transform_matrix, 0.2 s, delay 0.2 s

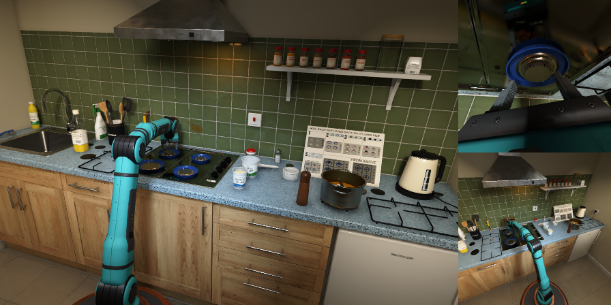R 819 462 48, 33 36 -87, -77 64 -3, 76. Base. Camera -440 -897 720, 77 53 -36, 58 -81 3
matrix: -0.542 -0.772 0.333 0.819 -0.683 0.635 0.361 0.462 -0.490 -0.032 -0.871 0.048; gripper: 0.076
base: 0.000 0.000 0.000

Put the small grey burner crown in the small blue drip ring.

matrix: -0.149 -0.983 0.104 0.820 -0.931 0.175 0.321 0.430 -0.334 -0.049 -0.941 0.065; gripper: 0.060
